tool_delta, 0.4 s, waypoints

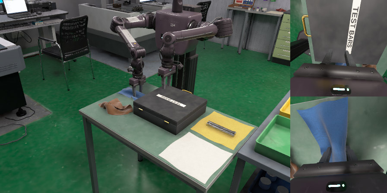R -42 781 1460, 0 100 0, 71 0 71, 49. L 133 649 1319, 0 100 0, -68 0 -73, 40. Base. Camera 797, 1 48 88, 100 -1 0

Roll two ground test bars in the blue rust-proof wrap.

R500500500500500500490 L500500500 B500500500
